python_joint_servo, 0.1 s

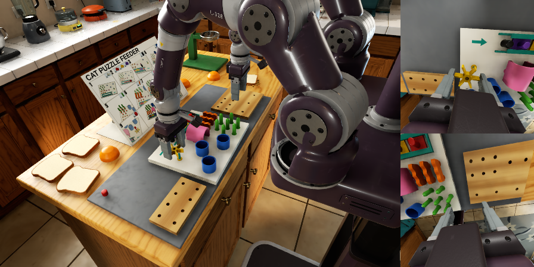R joints 11 30 20 118 0 12 -13, 368 -248 134, -1 0 -100, 4 -100 0, 67. L joints -14 37 33 87 -1 23 10, 447 91 90, 1 1 -100, -9 -100 -1, 57. Torso joints 920. Base. Camera 56 564 640, 41 -66 -63, -87 -48 -6
right.servo_j([0.186, 0.527, 0.342, 2.068, -0.002, 0.208, -0.222])
right.gripper.move(0.067)
left.servo_j([-0.251, 0.652, 0.575, 1.512, -0.021, 0.393, 0.177])
left.gripper.move(0.057)
torso.move(0.920)
base.move(0.000, 0.000, 0.000)

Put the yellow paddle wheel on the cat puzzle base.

right.servo_j([0.186, 0.526, 0.342, 2.070, 0.000, 0.206, -0.224])
left.servo_j([-0.290, 0.679, 0.570, 1.487, -0.006, 0.394, 0.326])
left.gripper.move(0.047)
